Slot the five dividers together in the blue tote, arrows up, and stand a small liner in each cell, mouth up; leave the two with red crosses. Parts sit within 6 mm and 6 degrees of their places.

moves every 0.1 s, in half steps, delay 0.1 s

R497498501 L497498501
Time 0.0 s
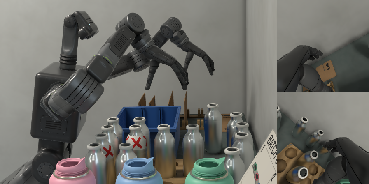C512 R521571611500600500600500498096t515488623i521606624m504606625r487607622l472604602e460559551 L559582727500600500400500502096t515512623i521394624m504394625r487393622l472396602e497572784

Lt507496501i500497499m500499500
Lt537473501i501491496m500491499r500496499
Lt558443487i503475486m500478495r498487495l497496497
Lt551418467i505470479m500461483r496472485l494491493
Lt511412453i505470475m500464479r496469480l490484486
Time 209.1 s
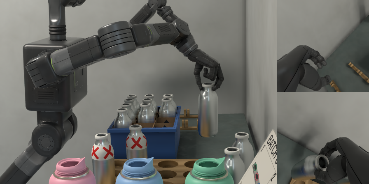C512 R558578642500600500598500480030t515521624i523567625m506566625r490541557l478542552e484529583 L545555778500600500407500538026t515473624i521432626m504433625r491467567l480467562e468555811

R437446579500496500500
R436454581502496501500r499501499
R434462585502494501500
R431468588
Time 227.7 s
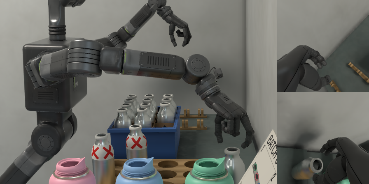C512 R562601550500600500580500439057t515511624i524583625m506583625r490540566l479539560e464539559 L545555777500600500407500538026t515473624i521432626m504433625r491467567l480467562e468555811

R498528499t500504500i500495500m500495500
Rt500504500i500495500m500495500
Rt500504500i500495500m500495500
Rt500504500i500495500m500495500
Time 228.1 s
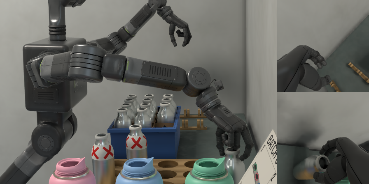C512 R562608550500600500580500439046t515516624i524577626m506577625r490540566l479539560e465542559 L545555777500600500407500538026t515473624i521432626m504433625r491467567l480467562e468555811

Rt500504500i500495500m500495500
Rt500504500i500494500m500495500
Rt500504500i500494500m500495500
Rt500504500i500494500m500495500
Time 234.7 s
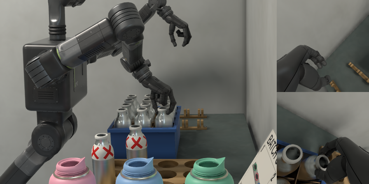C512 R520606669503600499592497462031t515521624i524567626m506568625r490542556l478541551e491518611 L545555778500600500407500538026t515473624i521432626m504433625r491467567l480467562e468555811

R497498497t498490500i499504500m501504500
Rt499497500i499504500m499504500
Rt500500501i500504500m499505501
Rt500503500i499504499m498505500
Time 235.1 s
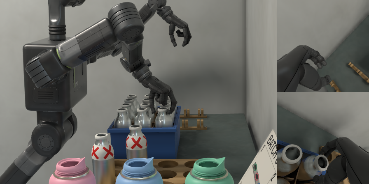C512 R520606669503600499592496462051t513507624i523573626m507573625r490543556l478541551e491518611 L545555778500600500407500538026t515473624i521432626m504433625r491467567l480467562e468555811

Ri498503499m498505500
Ri498504500m498504500
Ri499506500m499505500
Rm500505500
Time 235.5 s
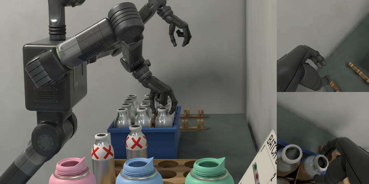C512 R520606669503600499592497462053t513510624i522578626m505579625r490543556l478541551e491518611 L545555778500600500407500538026t515473624i521432626m504433625r491467567l480467562e468555811

Ri500504500m500504500
R498494499t502499500i502503500m502503500r500498507l501498506
R498464499t502497500i502504500m502503500
R499432497500498500500
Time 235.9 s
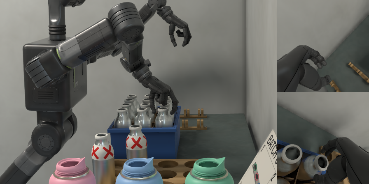C512 R520606669503600499592497462058t513510624i522583626m505584625r490542557l478541552e491518611 L545555778500600500407500538026t515473624i521432626m504433625r491467567l480467562e468555811

R495420498500488500500
R490428498500478500500m500501500r500500502l500500502
R487436499500470500500
R486442498499464502500r500500502
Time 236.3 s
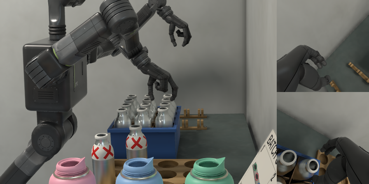C512 R519593669503600499594497467063t515508624i523586626m506586625r490541563l479539557e485511605 L545555778500600500407500538026t515473624i521432626m504433625r491467567l480467562e468555811

R487446499499462502500l501500501
R487446499501462503500r500499501e466488452
R486446498502462501500r500499501e467492455
R485444500500462500500l500500501e471496457
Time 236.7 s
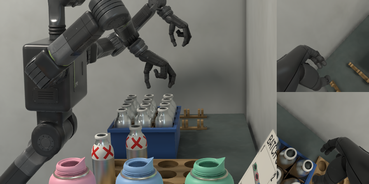C512 R517580669502600499600498496064t515507624i523586626m506586625r490541565l479539559e478507595 L545555777500600500407500538026t515473624i521432626m504433625r491467567l480467562e468555811

R486446498499462502500e475500458
R487448499501462503500e478504462
R487446499502462501500
R486446498500460500500
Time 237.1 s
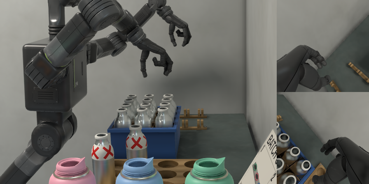C512 R514570669501600500598499521064t515507624i523586626m506586625r490540566l479539560e472507586 L545555778500600500407501538026t515473624i521432626m504433625r491467567l480467562e468555811

R486446498499462502500
R487448499499462502500
R489456500499468502500
R490466498499474502500
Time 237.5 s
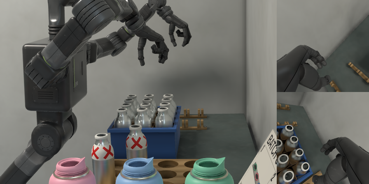C512 R511557669501600500586499550064t515507624i523586626m506586625r490540566l479539560e469510580 L545555777500600500407501538026t515473624i521432626m504433625r491467567l480467562e468555811

R495480498500486500500
hold
hold
hold
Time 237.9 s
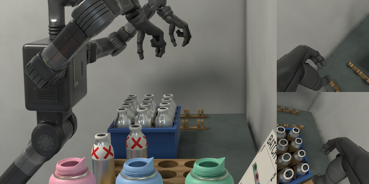C512 R510552669500600500580500561064t515507624i523586626m506586625r490540566l479539560e469511578 L545555778500600500407500538026t515473624i521432626m504433625r491467567l480467562e468555811

hold
hold
hold
hold
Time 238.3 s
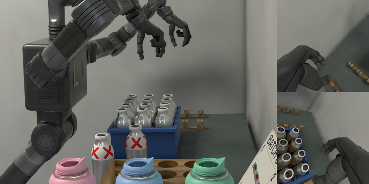C512 R510553669500600500580500560064t515507624i523586626m506586625r490540566l479539560e469511578 L545555778500600500407500538026t515473624i521432626m504433625r491467567l480467562e468555811

hold
hold
hold
hold
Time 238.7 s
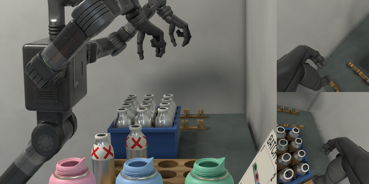C512 R510553669500600500580500560064t515507624i523586626m506586625r490540566l479539560e469511578 L545555778500600500407500538026t515473624i521432626m504433625r491467567l480467562e468555811

done
